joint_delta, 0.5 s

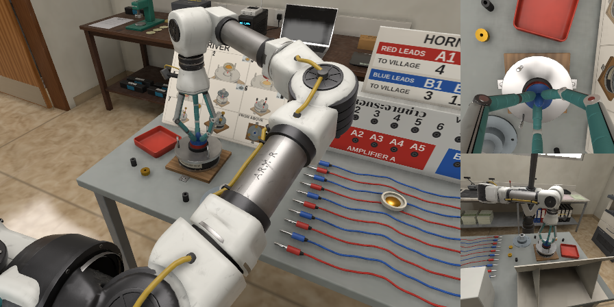R joints 127 24 -98 80 -72 95 -88, 624 -26 911, 0 0 -100, 80 -60 0, 11, tips 0 -9 199, 12 7 199, -11 7 199. Torso joints 153. Base. Camera 0 -333 1385, 75 25 -61, 32 -95 0

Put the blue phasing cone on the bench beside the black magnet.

R536488523475526547499489t500505498i491495497m509495497 B500500500
